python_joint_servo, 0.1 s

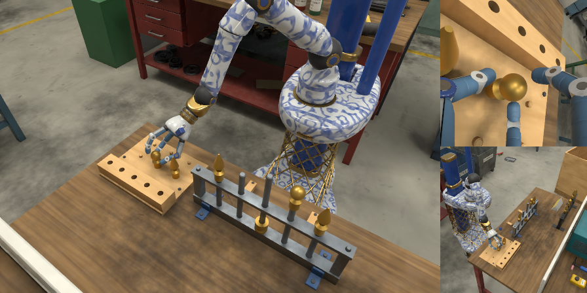R joints 41 46 3 111 -25 -32 79, 586 -340 53, 76 -29 -58, -15 -95 28, 49, tips 0 -32 146, 28 16 146, -28 16 147. Torso joints 486. Base. Camera 1081 213 777, -61 -38 -69, -53 85 0
arm.servo_j([0.719, 0.802, 0.055, 1.937, -0.444, -0.565, 1.383])
arm.gripper.move(0.049)
arm.move_thumb(0.000, -0.032, 0.146)
arm.move_index(0.028, 0.016, 0.146)
arm.move_middle(-0.028, 0.016, 0.147)
torso.move(0.486)
base.move(0.000, 0.000, 0.000)

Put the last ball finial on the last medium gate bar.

arm.servo_j([0.718, 0.801, 0.054, 1.938, -0.442, -0.566, 1.383])
arm.gripper.move(0.046)
arm.move_thumb(0.000, -0.030, 0.146)
arm.move_index(0.026, 0.015, 0.146)
arm.move_middle(-0.026, 0.015, 0.147)
